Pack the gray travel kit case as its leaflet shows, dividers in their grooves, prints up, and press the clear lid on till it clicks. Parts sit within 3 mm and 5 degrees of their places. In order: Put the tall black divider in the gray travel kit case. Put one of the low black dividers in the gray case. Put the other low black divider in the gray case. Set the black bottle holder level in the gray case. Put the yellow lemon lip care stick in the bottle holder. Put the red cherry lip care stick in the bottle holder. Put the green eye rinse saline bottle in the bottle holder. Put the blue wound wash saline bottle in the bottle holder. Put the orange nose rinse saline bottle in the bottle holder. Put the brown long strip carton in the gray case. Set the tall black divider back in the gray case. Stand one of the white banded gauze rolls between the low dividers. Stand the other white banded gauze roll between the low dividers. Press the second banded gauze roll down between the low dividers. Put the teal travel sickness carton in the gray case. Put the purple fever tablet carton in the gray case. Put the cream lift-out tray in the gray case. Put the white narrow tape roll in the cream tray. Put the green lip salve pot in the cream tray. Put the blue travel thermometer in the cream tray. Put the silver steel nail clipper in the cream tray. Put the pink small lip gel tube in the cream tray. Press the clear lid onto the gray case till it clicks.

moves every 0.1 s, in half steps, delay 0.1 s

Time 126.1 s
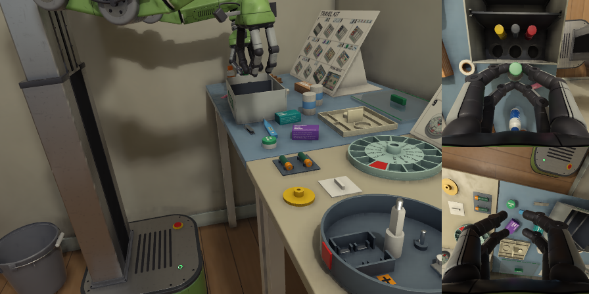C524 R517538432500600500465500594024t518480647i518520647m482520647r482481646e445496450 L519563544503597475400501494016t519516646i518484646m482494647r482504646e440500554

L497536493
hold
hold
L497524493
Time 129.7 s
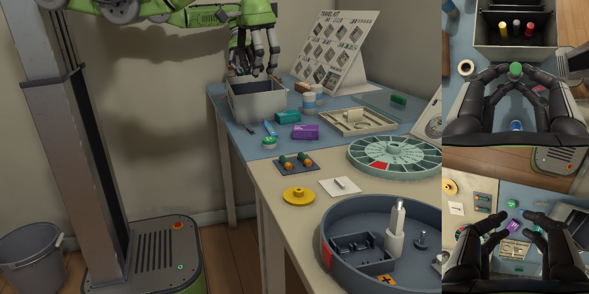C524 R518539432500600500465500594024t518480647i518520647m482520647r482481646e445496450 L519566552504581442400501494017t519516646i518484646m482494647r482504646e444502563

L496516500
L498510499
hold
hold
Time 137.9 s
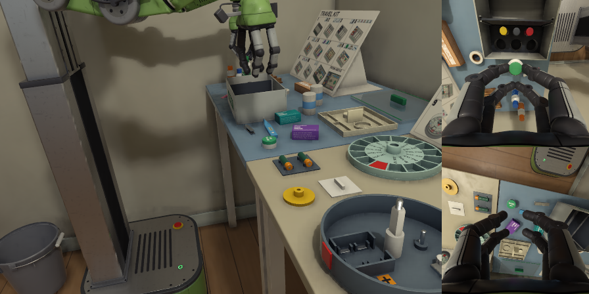C524 R518539431500600500465500594024t518480647i518520647m482520647r482481646e445496450 L519547539501600501400501494017t518516646i518484646m482495646r482505646e443494549

L499518476
L499544490
L498550499
L496540502
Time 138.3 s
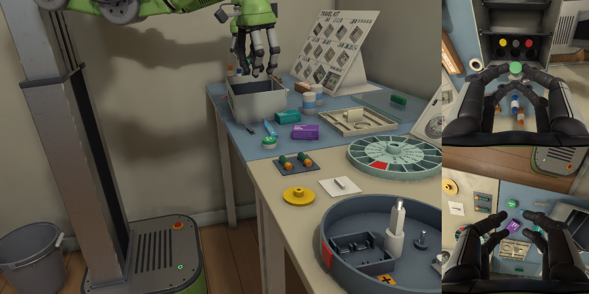C524 R518539431500600500465500594024t518480647i518520647m482520647r482481646e445496450 L520552535500600501400500494017t518516646i518484646m482495646r482506646e444494547

L495532497
L494528494
hold
hold
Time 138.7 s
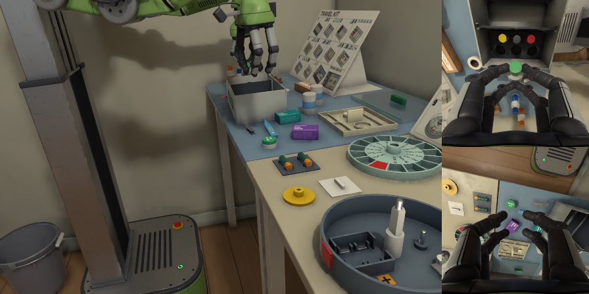C524 R517538432500600500464500593024t518480647i518520647m482520647r482481646e446496450 L520554537501600502400501493017t518516646i518484646m482495646r482506646e444496547

hold
hold
hold
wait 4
L495524485483502501500
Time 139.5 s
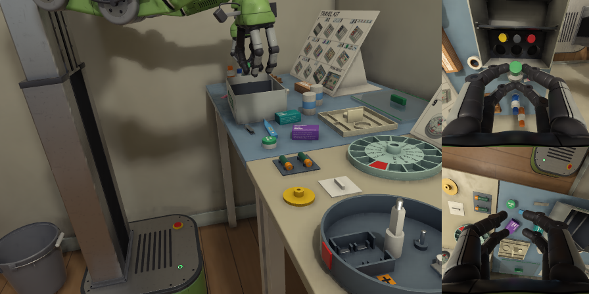C524 R517538432500600500465500594024t518480647i518520647m482520647r482481646e445496450 L520554537501600503400501493017t518516646i518484646m482495646r482506646e444496547

L495530485471502501500
L494536484465500499500
L493540481465502499500
L495544478470502502500
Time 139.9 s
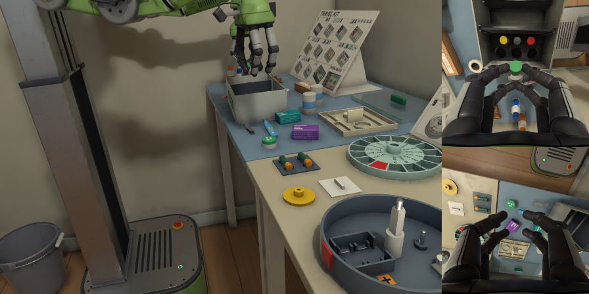C524 R517538432500600500464500593024t518480647i518520647m482520647r482481646e446496450 L520554538502600491400502494017t519517647i518484646m482495645r482506645e443496550

L494548480478502505500
L492554486485500505500t500499500i500502500m500512497r500487497
L493562493t500499500i500500501m500513496r500486496
L492568495i500502500m500514496r500485496
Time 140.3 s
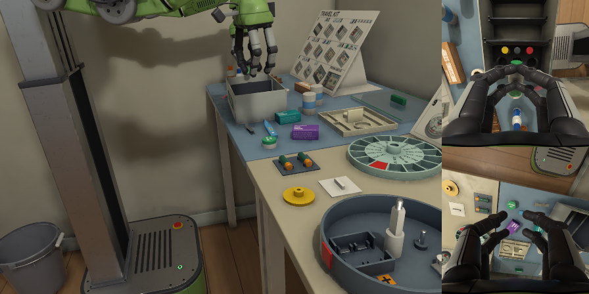C524 R517538431501600501465500594024t518480647i518520647m482520647r482481646e445496449 L520553535504597478400503494000t518508644i518495642m482495644r482506644e442497551

Lt500497498i500504498m500516494r500484495
L485568493495502508500r500485496
Lt500501501i500499501m500517495r500497502
Lt500500501i500499501m500518494r500495500
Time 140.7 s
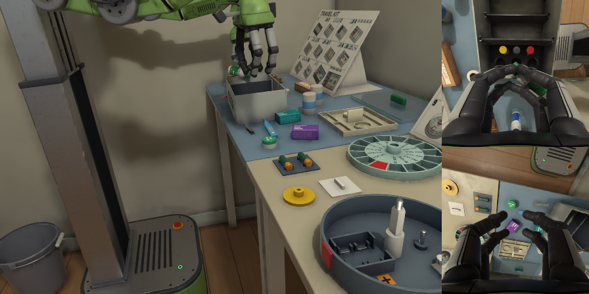C524 R517539431500600500465500594024t518480647i518520647m482520647r482481646e445496449 L519560534502597477400500495000t518508643i518495642m482490648r482498642e441499551

Lt500499500i500501500m500517494r500490497
L489510498t500496499i500504499m500517493r500487494
Lt500495498i500506498m500518492r500485493
Lt500495498i500506497m500520491r500484492
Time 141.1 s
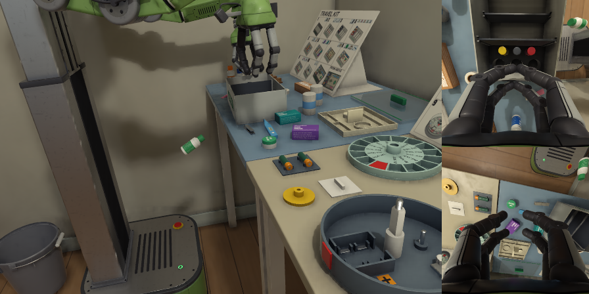C524 R518538431500600500465500594024t518480647i518520647m482520647r482481646e445496450 L520560534503597476400501495000t518509644i518494643m482493647r482504646e441499551

L500500500500500500500t500494497i500507496m500520490r500484491
Lt500495498
Li500506497m500519490r500485491
Lm500518491r500486492
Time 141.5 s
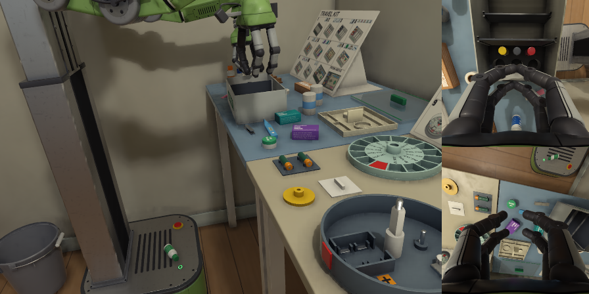C524 R518539431500600500465500594024t518480647i518520647m482520647r482481646e445496449 L520560534503597476400502495000t518507644i518495643m482493647r482504646e441499551

Lm500517491r500486492
Lt500497498i500504498m500515492r500488493
Lt500504501i500495502m500505497r500498498
R492498483500506500500 L497484501t500507501i500492502m500500498r500502499
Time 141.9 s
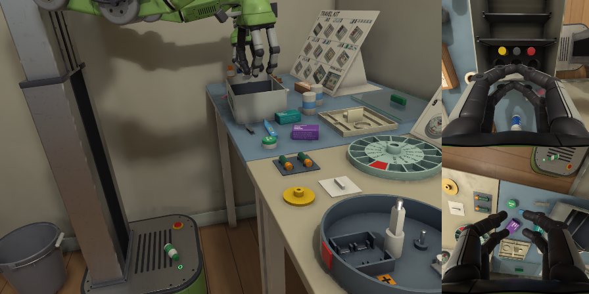C524 R518538431500600500465500594024t518480647i518520647m482520647r482481646e445496450 L520560534503597476400502495000t518507644i518495643m482493647r482504646e441499551

R480498457500514500500e498510489 L497460501t500516503i500482504m500486501r500516502
R470500431500522500500 L490452486503498502500t500523502i500474503m500471501r500530502
R464500415500528500500 L476462463507494507500t500522501i500476502m500470501r500531501
R457498407500530500500 L462476440513490513500t500513500m500480499r500521499e498486477
